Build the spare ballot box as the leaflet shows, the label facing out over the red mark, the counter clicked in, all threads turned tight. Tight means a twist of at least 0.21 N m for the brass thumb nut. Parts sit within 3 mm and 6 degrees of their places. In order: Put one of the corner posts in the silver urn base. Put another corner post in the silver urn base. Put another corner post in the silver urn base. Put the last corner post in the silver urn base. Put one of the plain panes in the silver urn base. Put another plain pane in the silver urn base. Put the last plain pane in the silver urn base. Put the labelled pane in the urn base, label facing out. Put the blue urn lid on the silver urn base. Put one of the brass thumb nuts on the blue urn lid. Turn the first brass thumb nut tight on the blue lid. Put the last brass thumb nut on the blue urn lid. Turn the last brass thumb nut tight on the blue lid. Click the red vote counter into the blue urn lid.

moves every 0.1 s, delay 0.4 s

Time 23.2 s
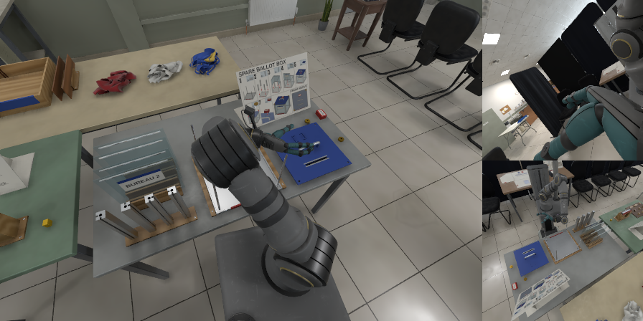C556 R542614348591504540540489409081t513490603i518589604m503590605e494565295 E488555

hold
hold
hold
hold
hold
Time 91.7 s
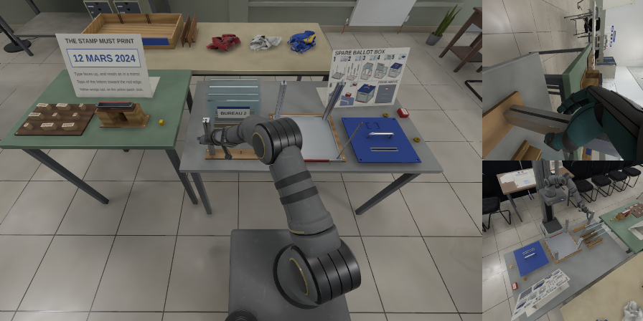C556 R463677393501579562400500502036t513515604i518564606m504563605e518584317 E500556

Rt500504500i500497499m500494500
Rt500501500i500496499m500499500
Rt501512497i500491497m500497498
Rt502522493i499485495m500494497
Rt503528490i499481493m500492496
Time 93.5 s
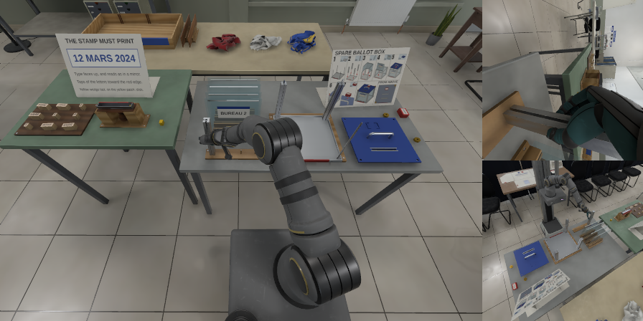C556 R463677393501579562400500502020t513522604i517554606m503555605e518584317 E500556

hold
R500491500
R500482500
R500473500
R501469500
R500465499
R501462500
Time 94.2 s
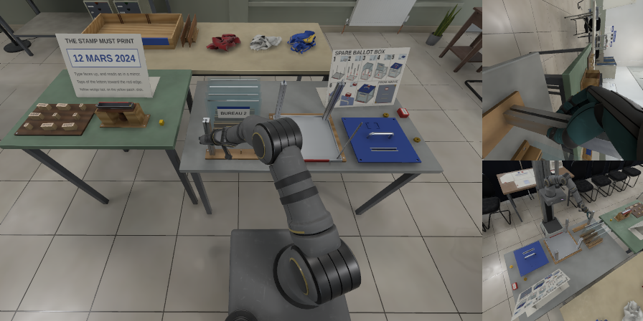C556 R463677393501579562400500502020t514522604i517555606m503555605e518584317 E500556

R501465500
R501473500
R501484499
hold
hold
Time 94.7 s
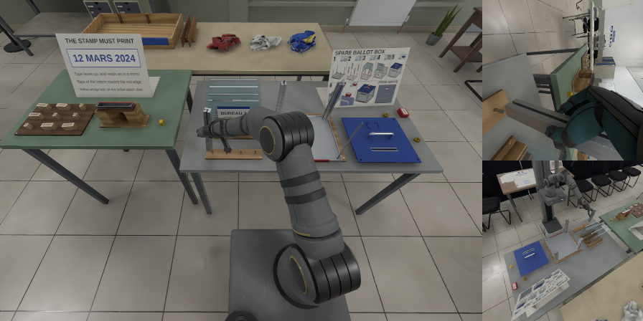C556 R463664393501579562400500502020t517522604i517555606m503554605e522576314 E500556

hold
R501487500
R501474500
R500456500
R501446499
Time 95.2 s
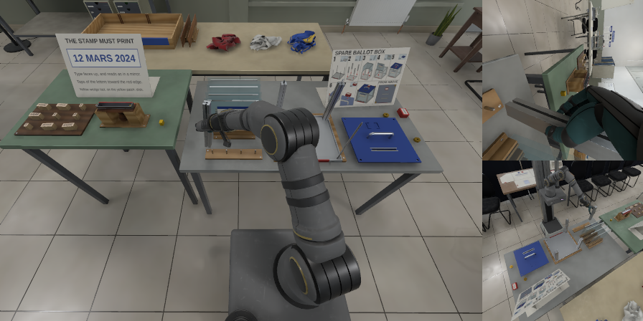C556 R463657393501579562400500502020t517522604i517555606m503554605e522572311 E500556

R501438500
R502435500
R504435501
R508436502500502500500
R519440505500505499500
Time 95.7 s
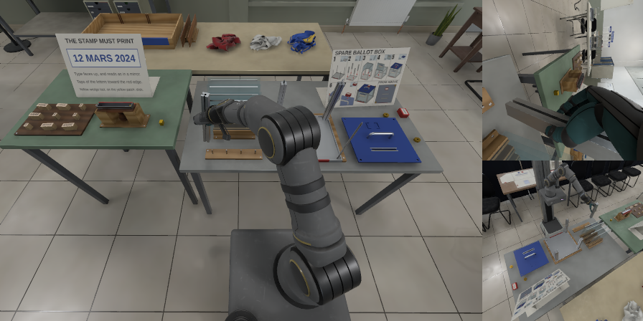C556 R463645393501579562400500502019t517522604i517555606m503554605e519567305 E500556

R531447508500509499500
R544461511500512499500
R554474514501515499500
R559487515500516498500
R561495516500516498500
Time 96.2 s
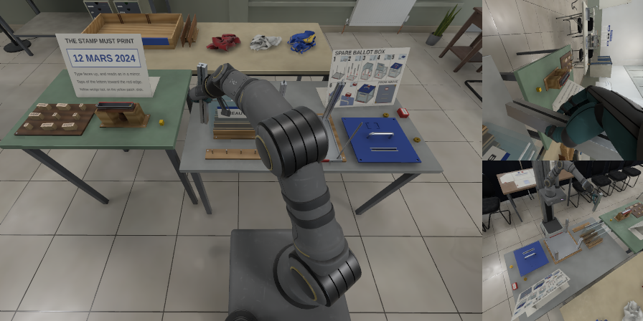C556 R465617393502579562400500504019t517522604i517555606m503554605e518559295 E500556

R561499516500516498500
R562500517501517498500
R563500515501517498500
R563500514500517498500
R563500511500517498500
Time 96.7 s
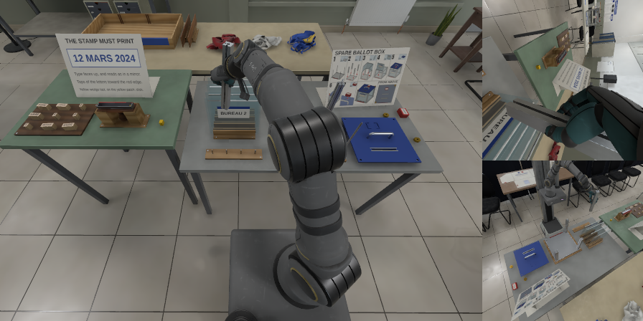C556 R488606399517578560403502524019t517522604i517555606m503554605e522555292 E500556

R563500509500518498500
R563499506500518498500
R564500503500518498500e509500504
R563499500500517498500e509500503
R564500497501517498500
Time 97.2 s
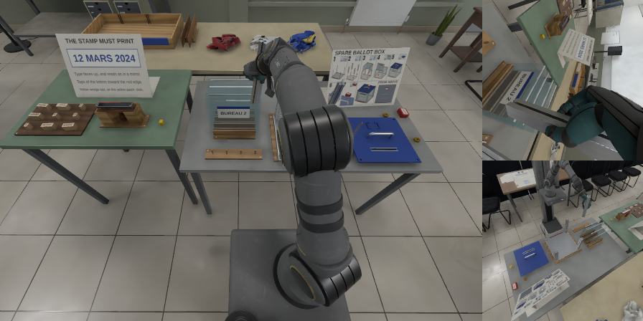C556 R515607406533578553412505548019t517522604i517555606m503554605e524555293 E500556

R563499495501517498500
R563500492500517498500
R562500490500517498500
R562500487500517498500
R561500485500517498500
